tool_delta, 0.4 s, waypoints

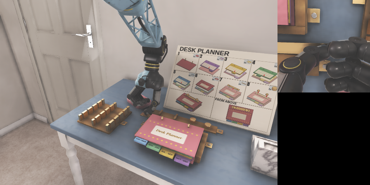R 28 422 653, -12 97 -22, -87 0 49, 0, tips 0 0 176, 30 14 132, 0 15 132, -30 14 132. Base. Camera 450, -1 46 89, 100 2 0

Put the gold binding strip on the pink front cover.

R498545503499487500500t500499501i500500500m500500500r500500500 B500500500
